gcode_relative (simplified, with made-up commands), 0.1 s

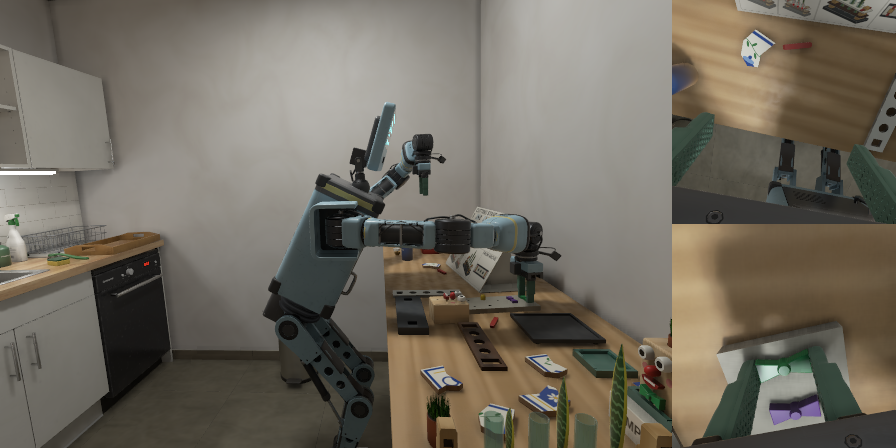R 643 -194 30, 1 -1 -100, 12 -99 1, 41. L 378 210 354, 0 0 -100, 0 -100 0, 110. Base. Camera 187 -1363 451, -12 98 -14, 99 11 -5

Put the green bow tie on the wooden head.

T1 G91 G1 X-0.9 Y-0.5 Z14.0 A0.0 B0.0 C0.0 S30.9
